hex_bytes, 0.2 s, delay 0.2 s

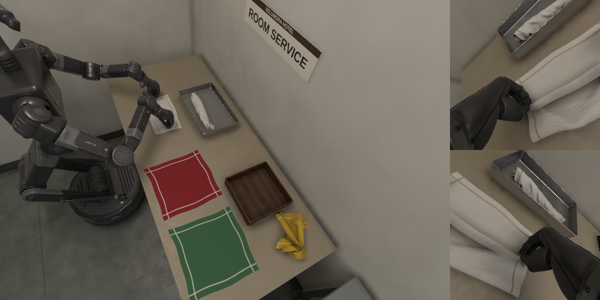R -267 1047 881, -15 99 -7, 88 17 44, 0, tips 14 46 121, 21 56 125, 3 54 125, -12 50 121, -27 52 109. L -374 1047 1099, -16 98 -8, -88 -17 -44, 0, tips 16 -48 121, 23 -55 125, 4 -55 125, -13 -51 122, -28 -53 109. Base. Camera 1875, 7 82 56, 100 -8 0

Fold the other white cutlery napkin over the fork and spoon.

80281D7C2800800800D417FB7B280E80181E8067FD8148038008277FF7FE81B8007FF7E37BA800800800CF77F984A80F7F57D38087FE7EF8057FB7CD7FF8007DF800800800800
